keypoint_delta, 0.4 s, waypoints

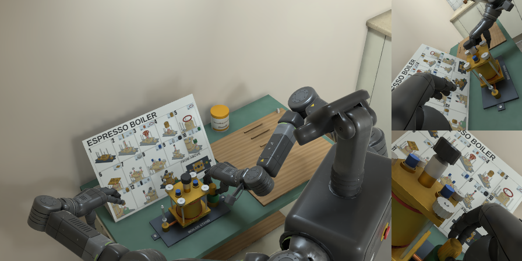R -10 1191 1059, -30 92 27, -67 -40 63, 23, tips 13 27 124, 24 65 125, 6 65 125, -10 42 56, -22 42 51. L -318 1073 857, 18 96 21, -61 28 -74, 96, tips 15 12 123, 21 -106 124, 4 -106 125, -13 -107 122, -28 -104 102. Base. Camera 1281, -4 66 75, 100 6 0

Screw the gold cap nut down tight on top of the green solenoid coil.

R489501490503493522531504510t505516495i498491497m500495498r500500500l500500500 L499500500 B500500500
